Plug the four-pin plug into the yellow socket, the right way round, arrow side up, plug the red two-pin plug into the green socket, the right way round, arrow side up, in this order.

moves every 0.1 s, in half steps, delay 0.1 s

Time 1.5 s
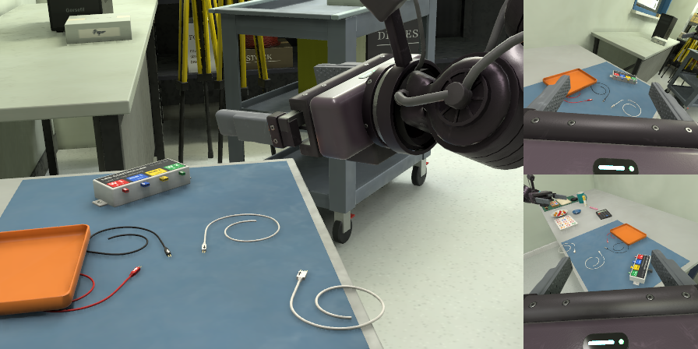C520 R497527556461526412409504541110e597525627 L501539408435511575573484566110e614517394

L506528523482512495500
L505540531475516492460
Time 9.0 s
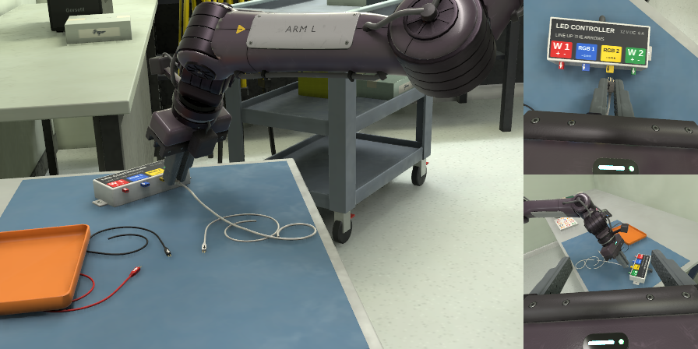C520 R497527556461526412409504541110e597525627 L463594507467586538575500566009e545532433

L496498498
L498500500
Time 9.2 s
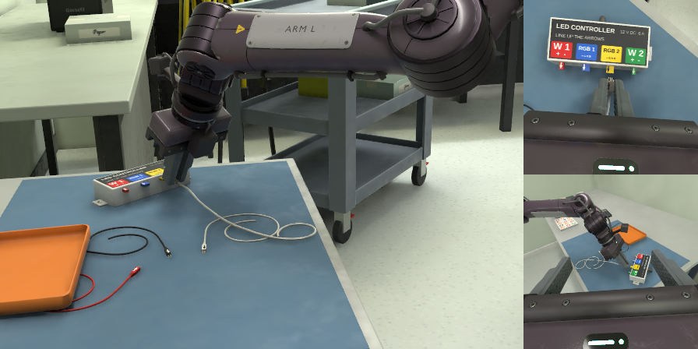C520 R497527556461526412409504541110e597525627 L462594507467586538575500566009e545532433

L498500502
L498498504
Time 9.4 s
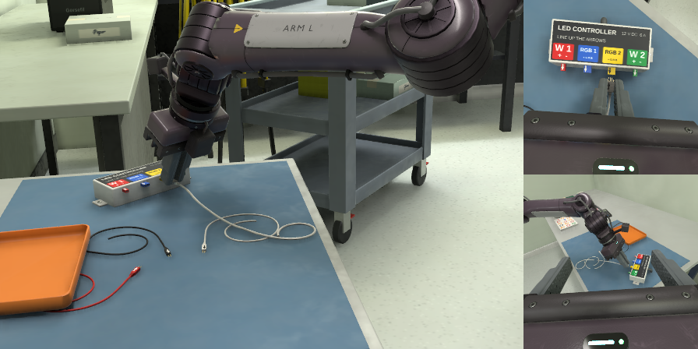C520 R497527556461526412409504541110e597525627 L462594507467586538575500566009e545532434

L500498504
L500498504
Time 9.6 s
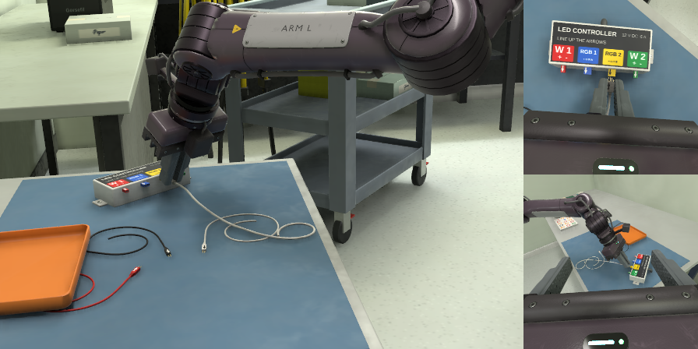C520 R497527556461526412409504541110e597525627 L461594508467587538575500566009e544532434

L498498504500500500500
L498498506
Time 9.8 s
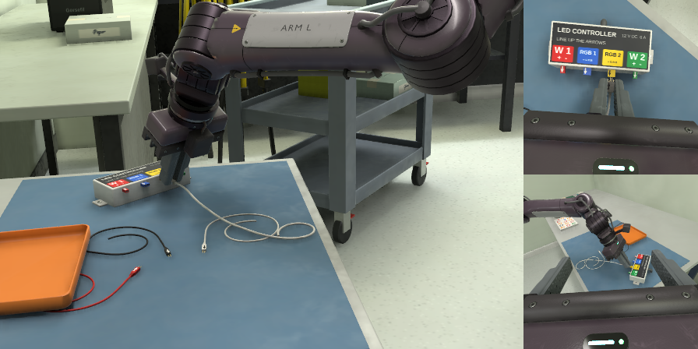C520 R497527556461526412409504541110e597525627 L461594508467587538575500566009e544532435

L496498506
hold
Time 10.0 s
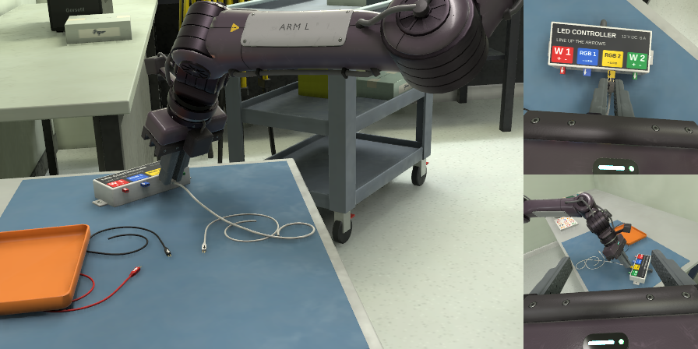C520 R497527556461526412409504541110e597525627 L461594508467587537575500566009e544531435

hold
L493498507
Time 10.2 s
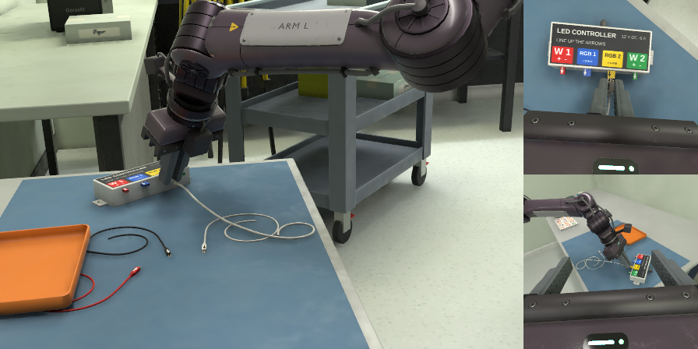C520 R497527556461526412409504541110e597525627 L461594508468587537575500566009e543531436

L491498511
L489498513
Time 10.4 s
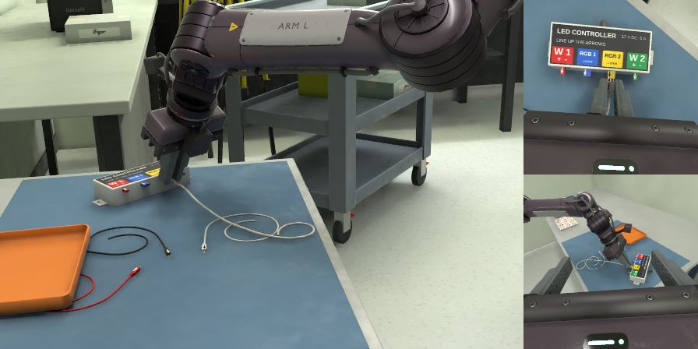C520 R497527556461526412409504541110e597525627 L461594508468587537575500566009e543531436

L489498515
L489498515
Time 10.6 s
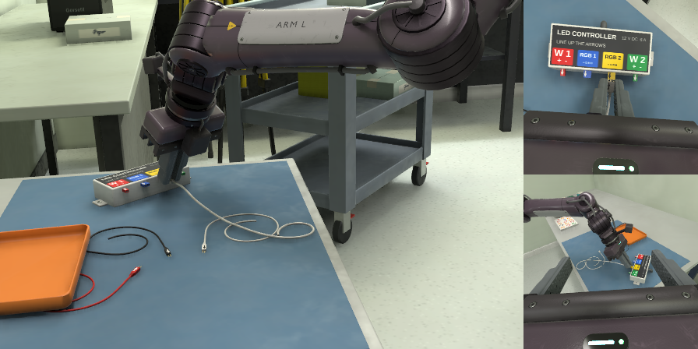C520 R497527556461526412409504541110e597525627 L461594509468587537575500566009e542531437

L489498513
hold
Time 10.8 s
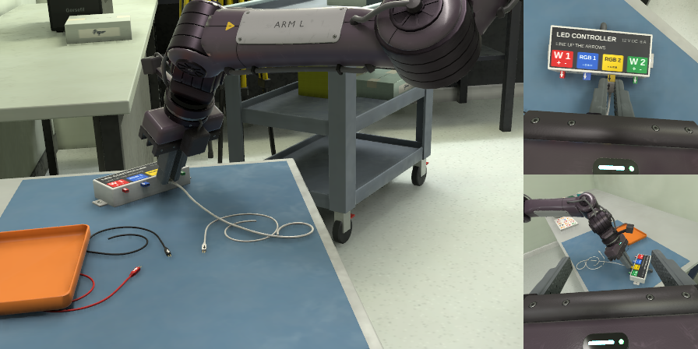C520 R497527556461526412409504541110e597525627 L460594509468588537575500566009e542531437

L489496513
hold
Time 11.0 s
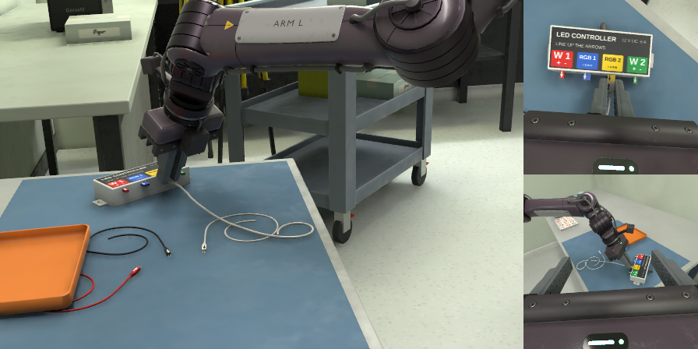C520 R497527556461526412409504541110e597525627 L460594509469588536575500566009e542530438

hold
L493496509
L497496508
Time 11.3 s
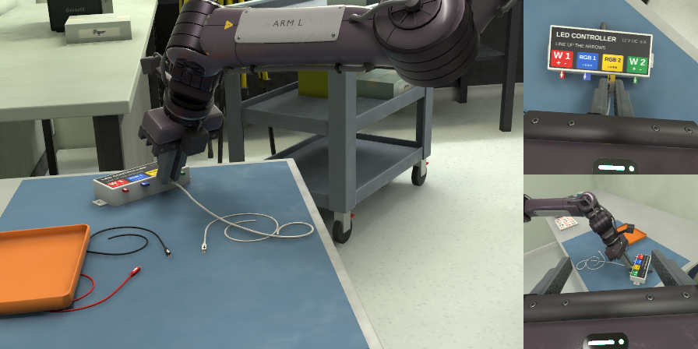C520 R497527556461526412409504541110e597525627 L460594509469588536575500566009e542530438

L500496504
L502496500
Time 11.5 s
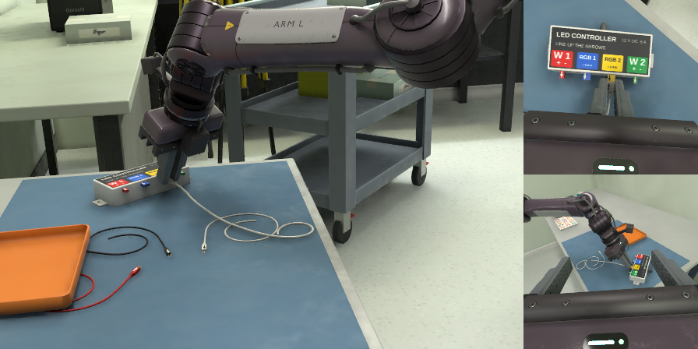C520 R497527556461526412409504541110e597525628 L460594509468587537575500566009e542531437

hold
hold
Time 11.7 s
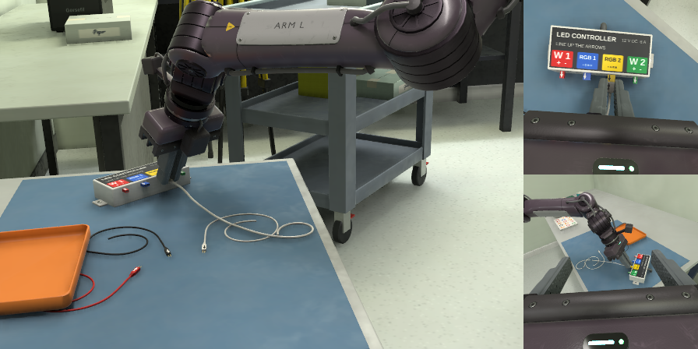C520 R496527556461526412409504541110e597525628 L460594509468587537575500566009e543531436

R504498498 L502496502
L504496500
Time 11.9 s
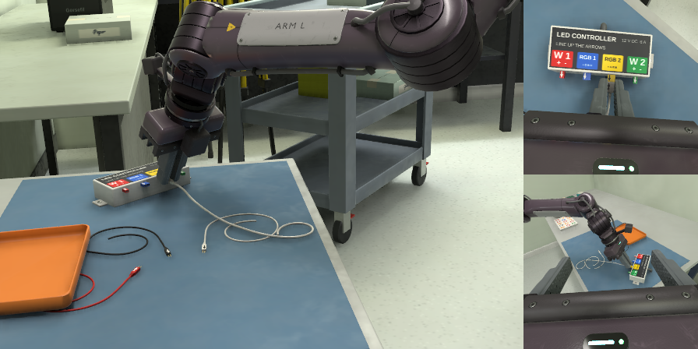C520 R497527556461526412409504541110e597525628 L460594509467587537575500566009e543531436

hold
hold
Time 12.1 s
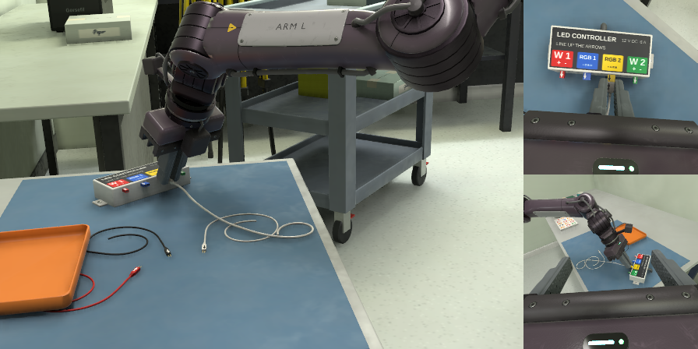C520 R497527556461526412409504541110e597525628 L460594509467587537575500566009e543531436

L504496500500500500510
L504496500500500500509
hold
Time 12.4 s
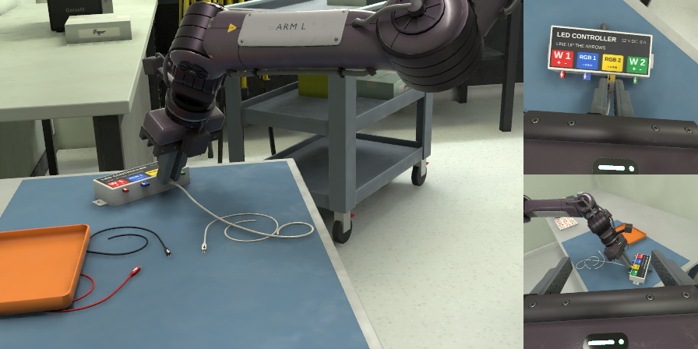C520 R497527556461526412409504541110e597525627 L460594509467587537575500566009e543531436

hold
hold
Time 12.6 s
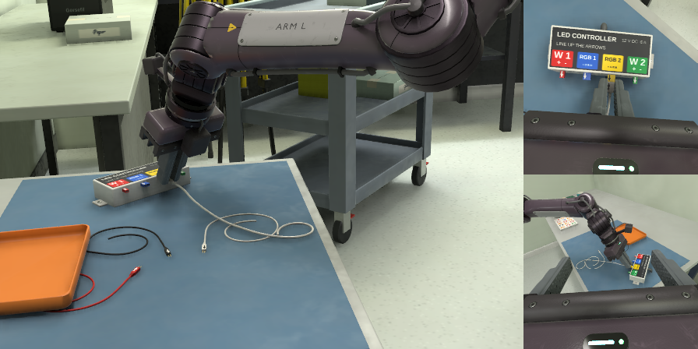C520 R497527556461526412409504541110e597525627 L460594509467587537575500566009e543531436

hold
R502498496
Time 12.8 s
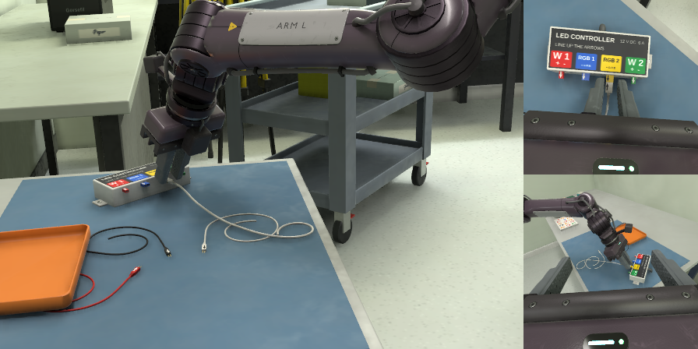C520 R497527556461526412409504541110e597525627 L460594510467587537575500566018e543531436

hold
hold
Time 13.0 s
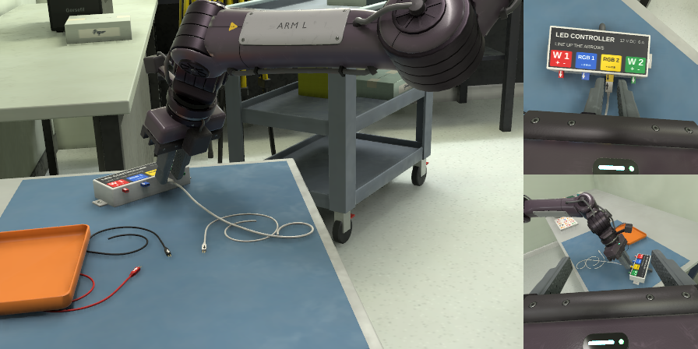C520 R497527556461526412409504541110e597525627 L461594509467587537575500566018e543531436

hold
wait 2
L502498496e503504506
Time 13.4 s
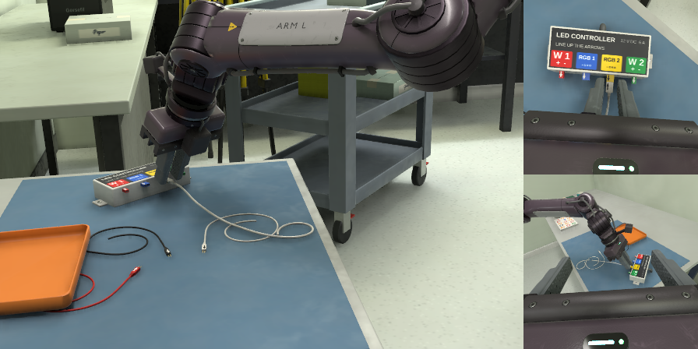C520 R497527556461526412409504541110e597525627 L460594509467587537575500566018e543531436

hold
hold
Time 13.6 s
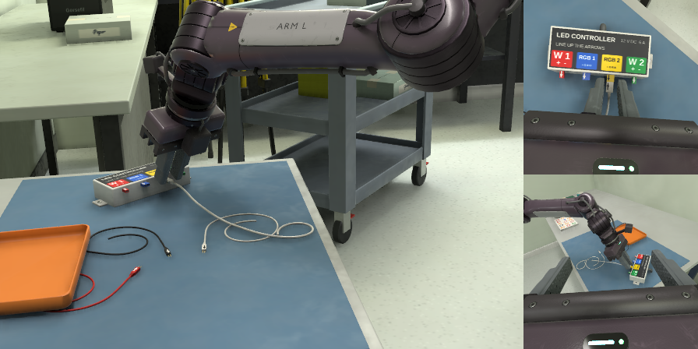C520 R497527556461526412409504541110e597525627 L460594509467587537575500566018e544532436

hold
L504478494
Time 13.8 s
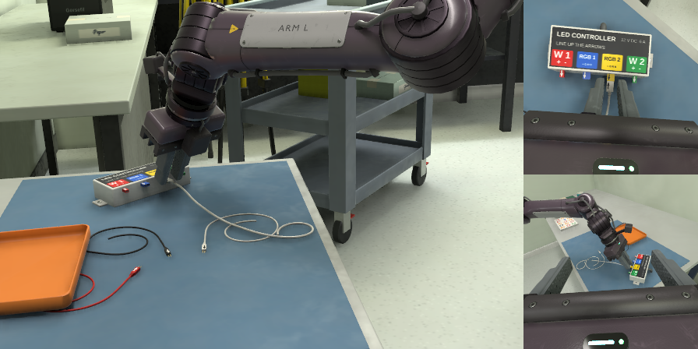C520 R497527556461526412409504541110e597525627 L460594509467587537575500566018e544532436

L509456487500502500500
L509450461500508500500
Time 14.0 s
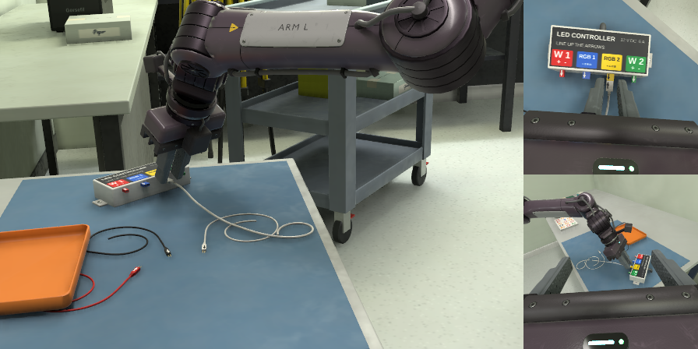C520 R497527556461526412409504541110e597525627 L461592509467587537575500566018e544532436

L507456434500516500500
L503472414502522500500
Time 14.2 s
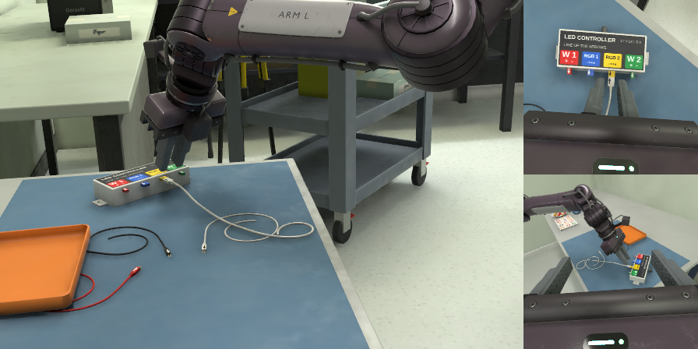C520 R497527556461526412409504541110e597525627 L462587505468587538577500564018e544530433

L500492404502526500500
L498504400500528500500
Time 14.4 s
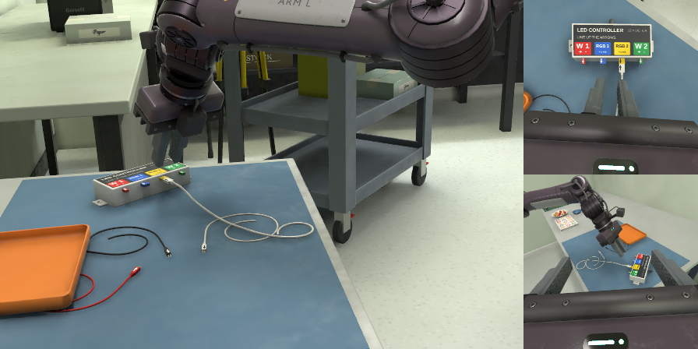C520 R497527556461526412409504541110e597525627 L462583499470587540580501559018e544528427

L496508401500528500500e492474473
L496512403500528498500e486466479
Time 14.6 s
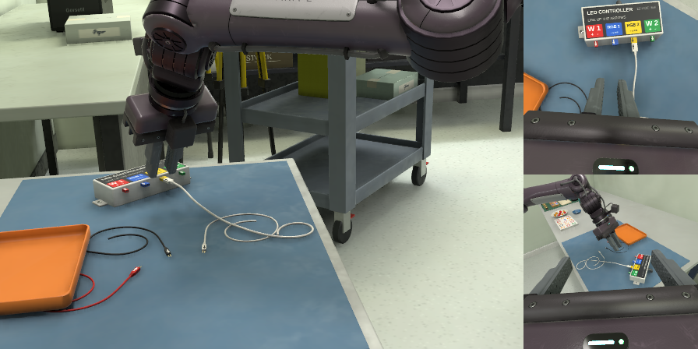C520 R497527556461526412409504541110e597525627 L461583488474586543586500551018e545525422

L498512404500530500500e476448476
L498512402500530500500e467438481
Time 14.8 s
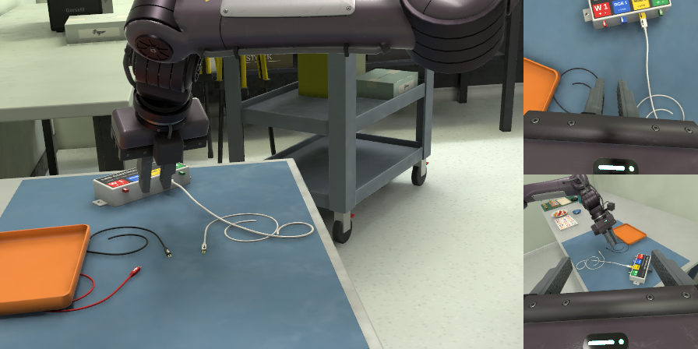C520 R497527556461526412409504541110e597525627 L460585475481587546592500538018e544521419

L496516405500526500500e460438497
L496516425500520500500e463452513
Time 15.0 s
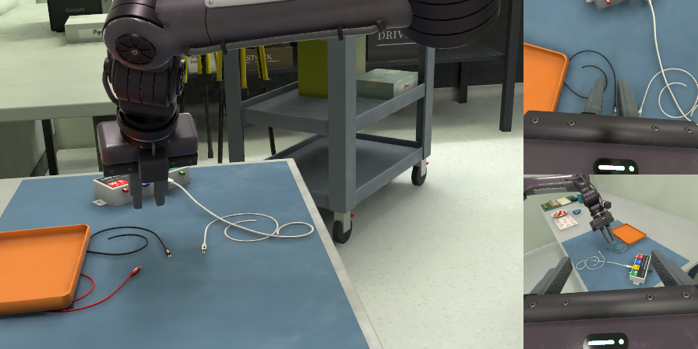C520 R497527556461526412409504541110e597525627 L460587464486586548596500527018e541515416

L498516450500514500500e466468527
L501518464498512500500e465468529
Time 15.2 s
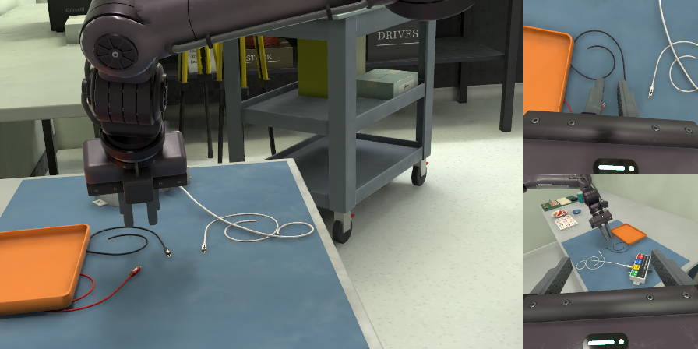C520 R497527556461526412409504541110e597525627 L459589455490586550598500519018e537509416

L501518464498510500500e465464531
L502520472500506500500e473476532
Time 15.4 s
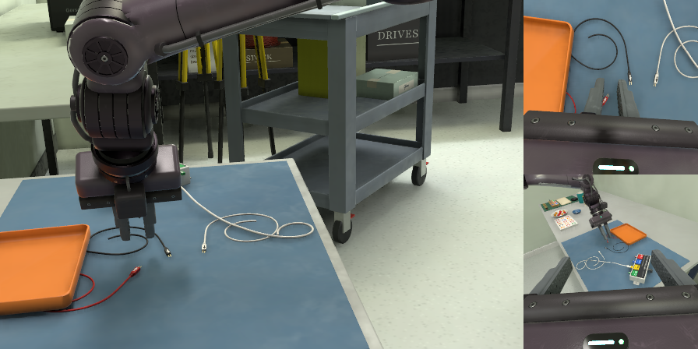C520 R497527556461526412409504541110e597525627 L459591451493586550599500515018e534506419

L503524486e484494529
L504520498498502500500e490502523
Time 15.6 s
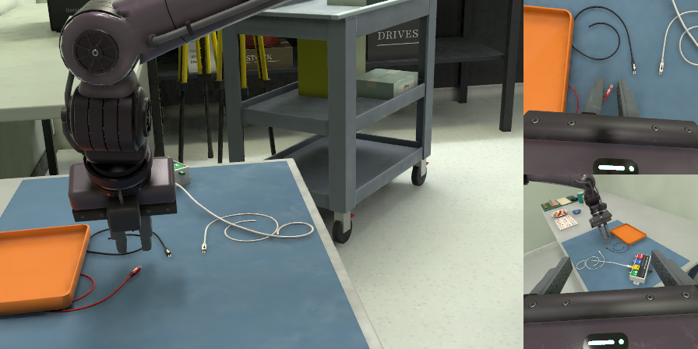C520 R497527556461526412409504541110e597525627 L458593447494586550599500512018e531503422

Le495502516
hold
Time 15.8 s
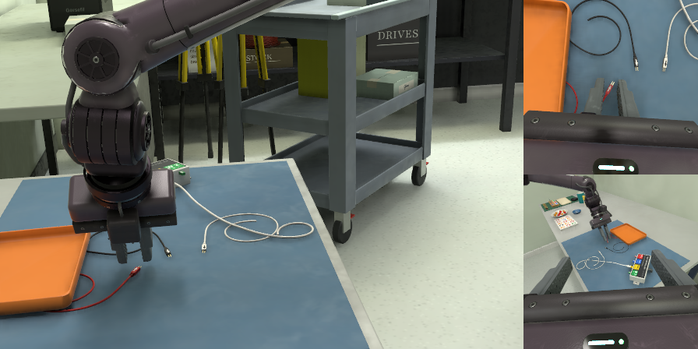C520 R497527556461526412409504541110e597525627 L458596447495587550599500511018e530503423

hold
hold
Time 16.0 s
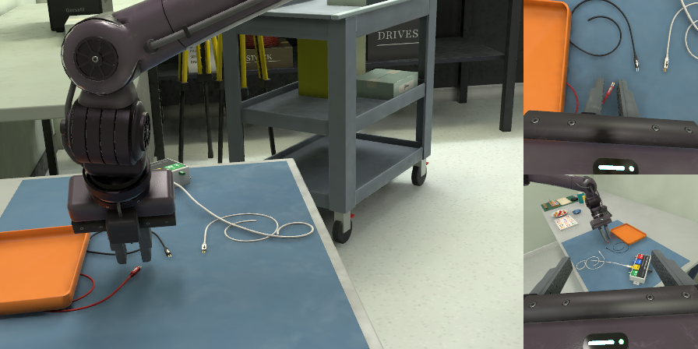C520 R497527556461526412409504541110e597525627 L458596447495587549599500511018e530503424

hold
L506498500
L508498503
